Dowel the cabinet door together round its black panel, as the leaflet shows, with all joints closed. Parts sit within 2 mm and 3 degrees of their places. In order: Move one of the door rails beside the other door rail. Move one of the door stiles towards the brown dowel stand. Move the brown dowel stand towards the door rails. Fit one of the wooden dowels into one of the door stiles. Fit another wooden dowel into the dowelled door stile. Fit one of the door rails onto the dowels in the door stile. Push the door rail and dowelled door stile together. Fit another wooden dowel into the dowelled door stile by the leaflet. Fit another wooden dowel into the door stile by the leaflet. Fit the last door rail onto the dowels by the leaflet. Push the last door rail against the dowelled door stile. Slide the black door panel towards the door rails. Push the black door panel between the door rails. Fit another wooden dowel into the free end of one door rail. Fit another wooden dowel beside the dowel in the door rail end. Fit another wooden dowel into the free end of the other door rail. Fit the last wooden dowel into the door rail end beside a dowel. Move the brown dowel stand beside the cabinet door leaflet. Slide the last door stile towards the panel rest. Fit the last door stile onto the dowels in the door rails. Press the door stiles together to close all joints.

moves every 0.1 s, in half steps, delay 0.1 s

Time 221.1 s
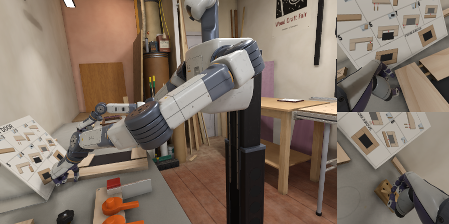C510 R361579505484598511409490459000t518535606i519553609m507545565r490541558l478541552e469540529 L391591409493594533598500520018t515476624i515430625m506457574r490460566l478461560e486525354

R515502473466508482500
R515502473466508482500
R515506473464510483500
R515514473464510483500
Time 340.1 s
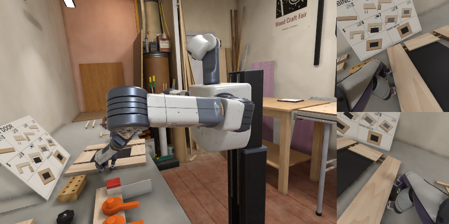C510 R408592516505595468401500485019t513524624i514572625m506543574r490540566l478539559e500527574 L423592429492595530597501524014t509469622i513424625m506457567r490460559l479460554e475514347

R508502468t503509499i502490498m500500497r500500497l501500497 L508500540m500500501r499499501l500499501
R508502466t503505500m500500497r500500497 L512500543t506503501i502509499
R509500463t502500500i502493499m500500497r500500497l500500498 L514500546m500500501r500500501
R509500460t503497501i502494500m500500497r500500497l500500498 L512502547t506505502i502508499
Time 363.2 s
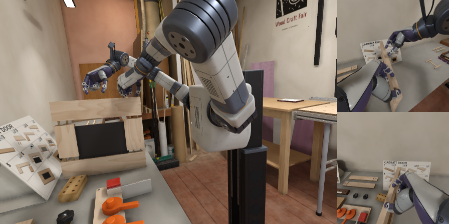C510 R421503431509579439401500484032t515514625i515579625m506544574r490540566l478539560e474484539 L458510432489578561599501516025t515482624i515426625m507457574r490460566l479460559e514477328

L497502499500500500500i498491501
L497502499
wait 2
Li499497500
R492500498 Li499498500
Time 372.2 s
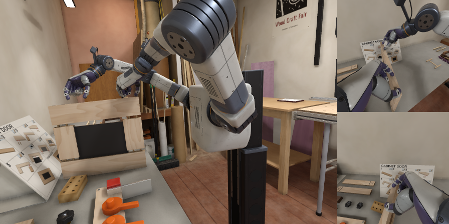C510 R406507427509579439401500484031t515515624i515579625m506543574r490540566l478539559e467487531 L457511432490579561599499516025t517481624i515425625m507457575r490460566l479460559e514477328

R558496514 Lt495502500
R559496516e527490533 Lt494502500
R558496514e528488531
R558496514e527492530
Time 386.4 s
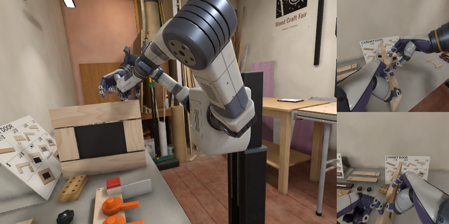C510 R442508435509579439401500484031t515515625i515579626m506544574r490541566l478539559e484487548 L457514432490579561599499517026t517482624i515424625m506456574r490460566l478461559e514480328

R557526491t500502500i500499500m499500500l501500500e513494505 Lt499490498i501510498
R526532485t500509499i500492499m500500499r500500499l501500499e501496497 Lt498493499i500505499m500500497r500500497l501499497
R507528488t500498500i500501500m500500501r500500501l500500501e495500496 L494510499t498499499i500499500m500500497r500500497
R498526494e493502497 L496516501t497502500i499496501m500500497l500500498
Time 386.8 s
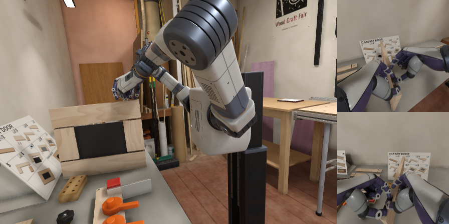C510 R450513433510579439401500484020t516523624i515572625m506543574r490541565l479539559e485486548 L457514432490579561599499517015t518475623i516434624m506456570r490460562l479460556e514480328

R496528498t499495500m500500501 L494526502t497503500i499494501m500500497r500499498l500499498
R493536497t497494500 L492536503t497504501m500500499r500499500l500499500
R491544494t496493501 L492546503i499493501m500500501r500499501l500500501
R490552492t494492501i498501501 L488554503t496505502i499493502m500500503r500500502l500501502
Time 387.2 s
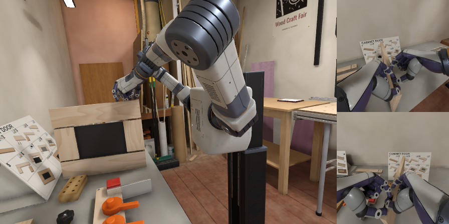C510 R450514433508578438401498484022t520522623i517574625m506543575r490541566l478539560e484487549 L457515432488578562599501517015t520475623i517433623m506457568r490459561l479460555e514481327

R488560493t493492501 L486560505m500500503r500500502l500501502
R487564492t491492501i497503501 L484564506t495505501r500500502
R486566490t490493501 L483566507m500500502l501500502
R486564490t489493501i496506501 Lr500500501
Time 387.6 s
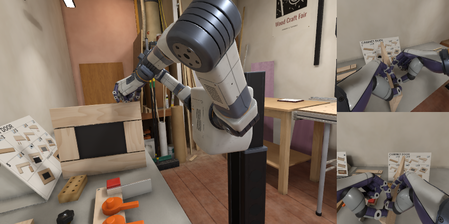C510 R450516433507577437401496484023t520519624i517571625m506543575r490541566l478539560e484488550 L457517432487577563599503517016t522477624i518436623m506457571r490459563l479460557e513482327

Rt488494501i496507501 Lr500500501
Rt487493501i495508502 Lt493503501i497489503m500500501
Rt486493501i495509502 Lr500500501
Rt485492500i494511501
R488552489t484489500i494515501 L484548506
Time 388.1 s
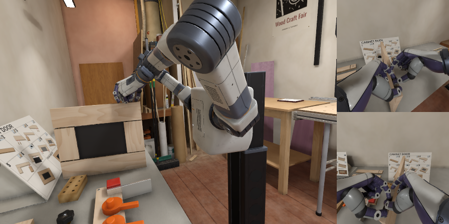C510 R450516434507577436401496484023t519519625i516571625m506543575r490541566l478539560e484489550 L457517432487577563599503517016t522478623i518437622m506457573r490459565l479460558e513482327

R489536491t484488499i494517500 L487532506
R491520494t483487499i494518500e499486488 L491518504e498488511
R493504497t484486499i495519500e504486492 L492508503e501488509
R480488506t485486498i495518499e502492496 L496504501e502492506
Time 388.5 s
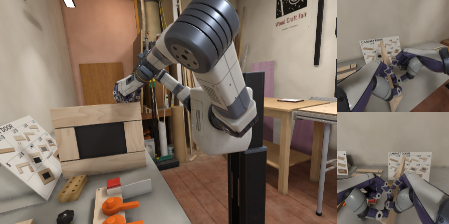C510 R450515433509578438401499484030t514516625i514578626m506543575r490541566l478539560e485487548 L457517432489578562599501517016t520478624i517437623m506457573r490459565l479460558e514481328

R457470515i497509499e496502501 L496506501
R436468512t504514499i502492500m500500499r500500499l500500499e488504496
R430484499t512532497i504475499m500500497r500500497l501500497e478502486
R432500488t511502501i503497500m500500499r500499500l501500500e474500476
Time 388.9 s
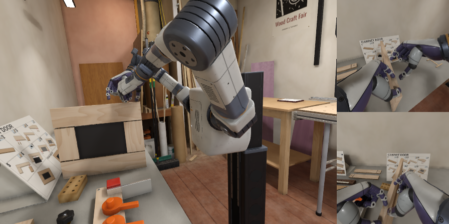C510 R440510435510579439401500484027t509520624i514580625m506543573r490541565l478539559e482487547 L457516432490579561599500517020t517479624i516432624m506457573r490459565l479460558e514480328

R429504485t505496501i501499500m500500501e473502475
R431504487t502488501i500504500e472504473
R432504485e472504473
R432506485e471504471
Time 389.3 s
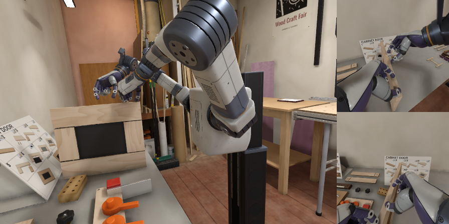C510 R428510432510579440401500484031t515516624i515580625m506543574r490540566l479539560e477488541 L457516432490579561599500517020t517479624i516432625m506457573r490459565l479460558e514480328

R433506483e472506469
R433506483e472508469
R433506483e472508466
R432504485e472508466
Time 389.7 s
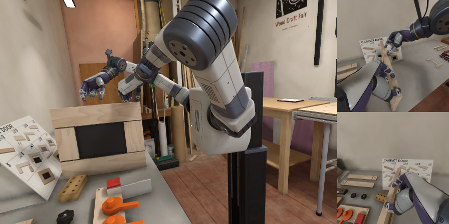C510 R414511429510579440401500484031t515515624i515579625m506543574r490540566l479539560e471489534 L457516432490579561599500517020t517479624i516432625m506457573r490459565l479460558e514480328

R432504485e471510464
R422506480e467514455
R404508476t500501500i500499500e459520439
R405510477t500504500i500496500e460524438
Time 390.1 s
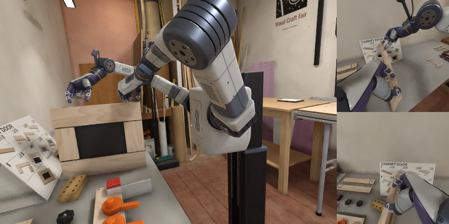C510 R400511426510579440401500484031t515515624i515579625m506543574r490540566l479539560e463492524 L457516432490579561599500517020t517479624i516431625m506457573r490459565l479460558e514480328

R426514483t501514498i501487498m500500498r500501498l500500498e471520450
R457516490t501506500i501494500m500500499r500500499l500500499e484514472
R481520496t501515498i502486498m500500497r500501498l500500498e492510491 Lt498501500
R493518500t499494501i499505501m500500501r500500501l500500501e497506502 L497506499t498502500m500500501l500500501
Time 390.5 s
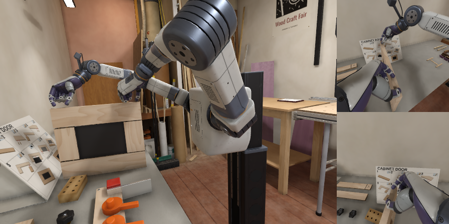C510 R387514422510579440401500484018t516524623i516570625m506543573r490540565l479539558e459495517 L457516432490579561599500517021t517480624i516432624m506457573r490459565l479460558e514480328

R497512499m500500502e499502503 L497498499t498503500i499492501r500500501
R497508499500500500500t498489501i498511501 L475490495t498505500i498490501m500500501l500501501
R497508499t499492501i499509501 L439482488t499504500i499493500m500500501
Rt499494501i499508501 L421482483
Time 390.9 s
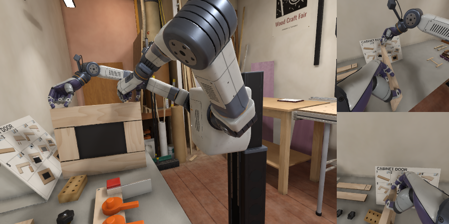C510 R387514422510579439401499484023t516520624i516572625m506543574r490540566l479539559e459496518 L454514432490579561599499517028t515483624i515423626m506457574r490459566l479461559e512481328

Rt499495501 L423490482i500499500
Rt498496500 L434494484e480510506
Rt498498500i498506501 L438496484e483508507
Ri498505500 L439496485e480510506
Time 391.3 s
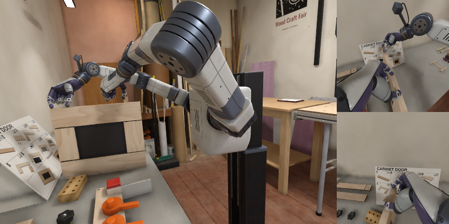C510 R386514422510579439401499484028t516516625i516575625m506543574r490540566l479539559e459496518 L440512428491579561599499516031t515485624i515421625m506457574r490459566l479461559e508483330

L437498485e477512508
Rt499500500 L437498485e477512508
Rt499502499i499500500 L438498484e478512510
Rt500508499i501493499m500500499r500500499l500500499 L438496484e475512512
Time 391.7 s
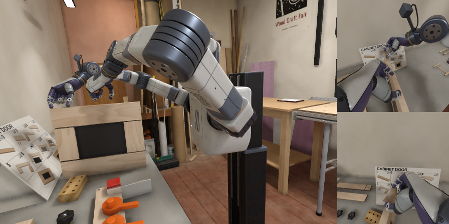C510 R386514422510579439401499484030t515515625i515577625m506543574r490540566l479539559e459496518 L428511425491579561599499516031t515485624i515421625m506457574r490459566l479461559e503486332

Rt500513498i501488498m500500497r500500497l501500497 L437496485e476510514
Rt501516497i502484497 L437496485
Rt500511498i501490498m500500497r500500497 L437498485
Rt499504500i500497500m500500497r500500497l501500498 L426496483
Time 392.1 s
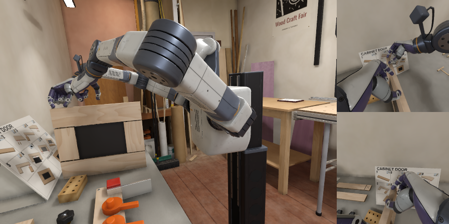C510 R386515422510579439401500484010t517528622i517564623m506543572r490540563l479539557e459496518 L415510422491579561599499516031t515485624i515421625m506457574r490459566l479461559e497489335

Rt498496502i499506502m500500497l500500498 L404498480t500499500i500501500
Rt498493502i499508502m500500497r500500497l500500498 L405508487t500496500i500504500e453520541
Rt498492501i499508501m500500497r500501498l500501498 L426524504t501487498i501512498m500500498r500500498l500499498
Rt498493501i499507501m500501499r500502499l500501500 L457530515t500494499i500506499m500500499r499500500l500499500
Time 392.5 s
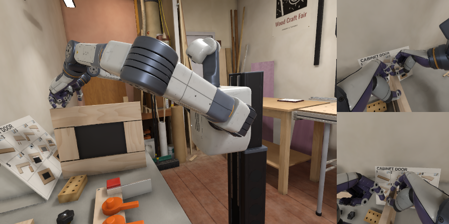C510 R386515422510579439401500484011t517528623i516566624m506543568r490540560l479540554e459496518 L397511419491579561599499516027t515483624i515424625m506457574r490459566l479461559e488493343

Rt498494501i499506501m500500501r500501501l500500501 L482528512t500502500i500499500m500500501r500500501l500500501
R499514498t498495501i499506501m500500503r500500503l500500502 L492524506m500500501
R496522498m500500503l501499502 L493526500t500504501i500496501
R496532498t498495500m500500503r500500502l501499502 L493532500
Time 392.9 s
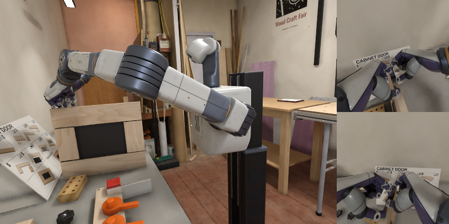C510 R386515422509578439401499484017t517525624i516569624m506544569r490541561l478540555e459496518 L394515422490579561599500516023t516481624i516428625m506457574r490460566l479461560e486495344

R491542497r500500502 L491542501i499496501
R489550495i499504501m500500502l500500502 L487550502t498502501i498495501
R487558495 L485560503t496503501
R486566493t497494501r500500501 L482568505i497495501
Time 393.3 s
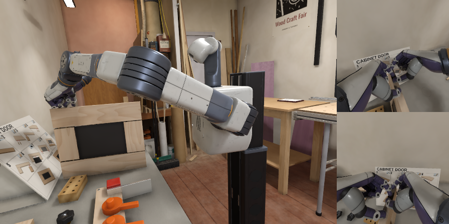C510 R387515423508578437401497484017t518525623i517571625m506544572r490541564l479539558e458497519 L394515421488578562599502516023t519480624i517427625m506457574r490460566l479461560e486496343

R482572491m500500501 L479574505t494504500
R482572491 L477574506t492506500i496495500
Lt491506500
Lt490507501
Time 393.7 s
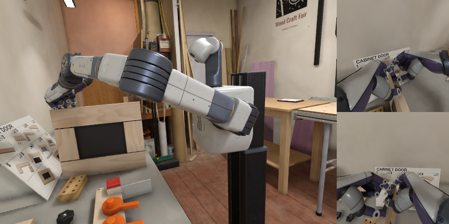C510 R387516423507577436401495484016t521527622i518572625m506544573r490541564l479539558e458498520 L394516421487577563599503516022t520478624i517425625m506457574r490460566l479461560e485497343

Rr500500501 L479570505t488508501i495495501
Lt487508501
L477572506t486509501
R482572488e496512491 L479578505t485510500i494494500e494512509
R482580488e496520491 L479586505t485510500i494494500e494520509
R482584488e494524492 L479590505t484511500i494494500e493524507
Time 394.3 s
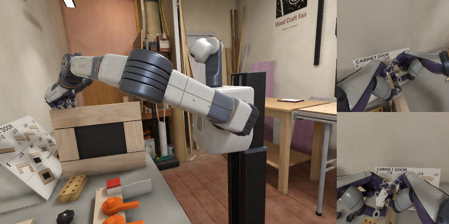C510 R387517423506577436401495484016t521527622i518573625m506544573r490541565l479539558e458499519 L394516421487576563599504516022t519477624i516425626m506457574r490460566l479461560e486498343

R481580489 Lt483513500i494496500
L476586507t481515500i493497500
Lt480516500
Lt480517499
Lt480518499
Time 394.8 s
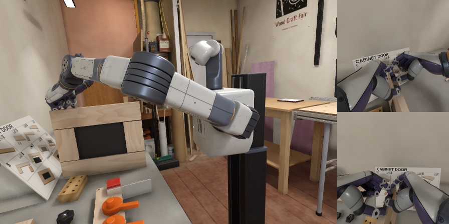C510 R387517423506576436401494484015t522529622i519574625m506544573r490541565l479539558e458500519 L394517421487576564599504516021t518476624i514424626m506457574r490460566l479461560e486499343

R481576489 L477586506t479522498i494495499
R482564491 L479574505t479524498i495493499
R484550491 L482558505t478526498
R487536492 L486540505t478527497i495492499
R491522494 L491524504t478528496
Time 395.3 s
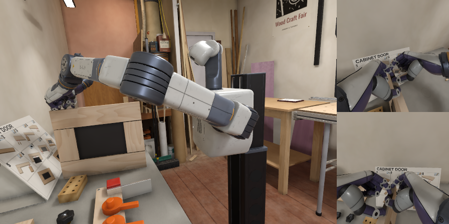C510 R387517423507577437401496484016t521527622i519573625m506544573r490541565l479539558e459500519 L394516421488577563599502516024t517479624i514424625m506457574r490460566l479461560e486498344

R495512496 L497508502t477525495i496492499
R499506498 L505492497t492507499i501505500l500500499
R500504500 L532478493t502480499i503520498m500500498r500500498l500500498
L561466490t512461497i505531494m500500497r500500497l501500497e543468464
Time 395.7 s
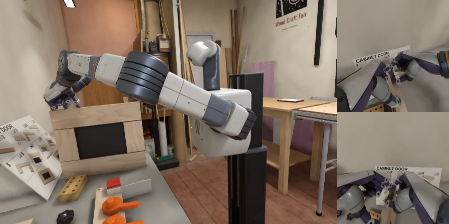C510 R386516423509578439401499484020t518522624i516572625m506544573r490541565l479539558e459499518 L394515421491579561599498517046t504499623i513420625m506457574r490460566l479461560e487496344

L576474495t510462494i505530492m500500497e550468459
L573492504t503506501i499486503m500500502r500500502l500500502e541478465
L564504512t501519503m500500502r500500502l500500502e533486473
R496508501 L561506515m500500502e530486477
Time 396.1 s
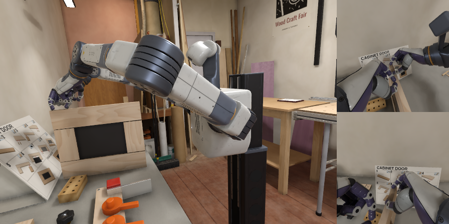C510 R387516422510579439401500484023t517520624i515573625m506544573r490541565l479539558e459498518 L410511421490579561599500517020t515478624i515428625m506457573r491460566l479461559e496491336

L561506515m500500501e530486480
L562506514e528488481
L561506515e528488484
L562506516e527488487
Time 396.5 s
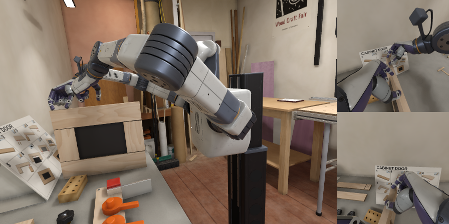C510 R386516422510579439401500484024t517520624i516573625m506544573r490541565l479539558e459498518 L422511423490579561599500517031t515485624i515421626m506457574r491460566l479461559e502488333

L562506516e527488487
L562504516e525488488
L561506515e525488490
L563506515e527488489
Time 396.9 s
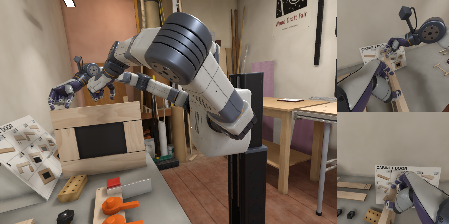C510 R386516422510579439401500484024t517520624i516573625m506544573r490541565l479539558e459498518 L435512427490579561599500517032t515486624i515421626m506457574r491460566l479461559e507485330

L574506517e530486492
L589506522t500496500i500504499e535482491
L584510521t500494500i501506499e532484493
L559514516t500497501i500503500e519490497
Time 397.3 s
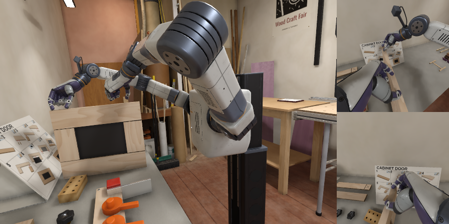C510 R386516423510579439401500484024t517520624i516573625m506544573r490541565l479539558e459498518 L453513431490579561599500517027t515483624i515425625m506457574r491460566l479461559e514482329

L530520509t500495500i501506500e509496499
L509522503t500501500i500499500
R499502498t498498500i499502500m500500501l500500501 L498518501t500501500
R503494501t498497500i499504500
